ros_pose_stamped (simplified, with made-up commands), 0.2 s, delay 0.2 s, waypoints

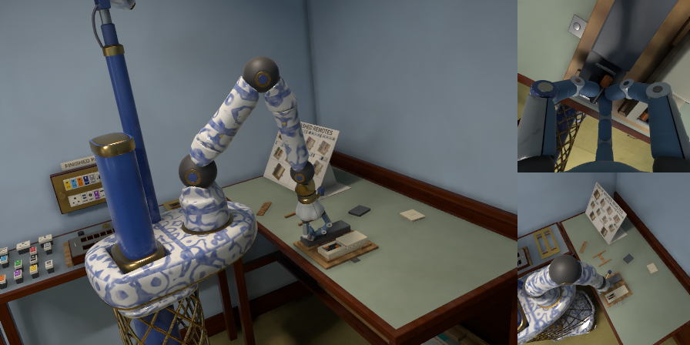R 377 -115 45, 18 11 -98, -11 -98 -13, 7, tips 0 -15 133, 8 7 131, -7 7 131. Base. Camera -424 -1153 760, 48 81 -34, 83 -55 -13
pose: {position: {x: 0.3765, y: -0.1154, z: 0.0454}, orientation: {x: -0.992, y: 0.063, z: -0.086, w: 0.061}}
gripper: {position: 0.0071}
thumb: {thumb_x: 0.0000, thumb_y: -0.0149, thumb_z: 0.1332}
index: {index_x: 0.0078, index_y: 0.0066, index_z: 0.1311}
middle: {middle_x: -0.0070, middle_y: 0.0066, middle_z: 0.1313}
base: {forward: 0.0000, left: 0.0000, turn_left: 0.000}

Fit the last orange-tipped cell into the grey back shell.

pose: {position: {x: 0.3764, y: -0.1158, z: 0.0392}, orientation: {x: -0.992, y: 0.065, z: -0.087, w: 0.060}}
gripper: {position: 0.0000}
thumb: {thumb_x: 0.0000, thumb_y: -0.0069, thumb_z: 0.1273}
index: {index_x: 0.0063, index_y: 0.0023, index_z: 0.1287}
middle: {middle_x: -0.0070, middle_y: 0.0006, middle_z: 0.1298}
base: {forward: -0.0004, left: 0.0000, turn_left: 0.000}
